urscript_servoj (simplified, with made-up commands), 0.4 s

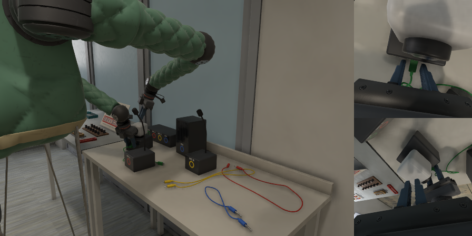R joints 84 -11 -110 68 -69 54 -95, 677 425 196, -22 33 -92, -29 -92 -27, 10. L joints 61 68 -104 117 33 -60 94, 599 412 50, 34 14 -93, 36 -93 -1, 34. Torso joints 886. Base. Camera -88 -784 539, 63 74 -24, 76 -65 0
right: servoj([1.4633, -0.1864, -1.9252, 1.1910, -1.2060, 0.9355, -1.6522])
right: rq_move(232)
left: servoj([1.0595, 1.1798, -1.8067, 2.0501, 0.5682, -1.0534, 1.6321])
left: rq_move(177)
set_torso([0.886])
set_base([0.000, 0.000, 0.0000])

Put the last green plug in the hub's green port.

right: servoj([1.6081, -0.1636, -2.1127, 1.3676, -1.3306, 0.7612, -0.9857])
right: rq_move(206)
left: servoj([1.0566, 1.1782, -1.8079, 2.0420, 0.5687, -1.0455, 1.6303])
set_torso([0.887])
set_base([0.000, 0.000, 0.0002])
